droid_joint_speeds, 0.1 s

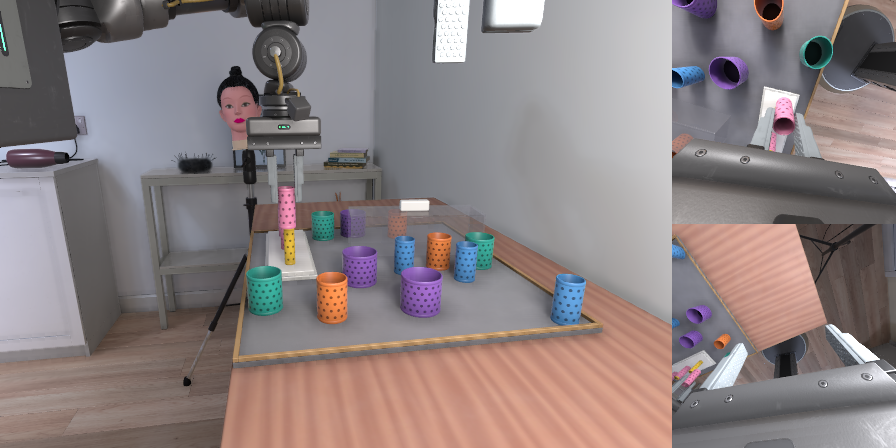R joints 124 11 -118 82 -74 36 158, 574 -136 1134, 0 0 -100, 0 -100 0, 110. L joints 109 42 -116 134 -71 1 101, 395 274 961, 0 -1 -100, -98 -22 0, 26. Torso joints 753. Camera 517 -375 1094, -6 96 -27, 100 6 -1

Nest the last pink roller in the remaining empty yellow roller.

[-0.01, -0.01, -0.01, -0.03, 0.00, 0.01, -0.02, 0.00, 0.00, 0.37, -0.08, -0.06, -0.07, -0.05, -0.43, 0.78, 0.000]
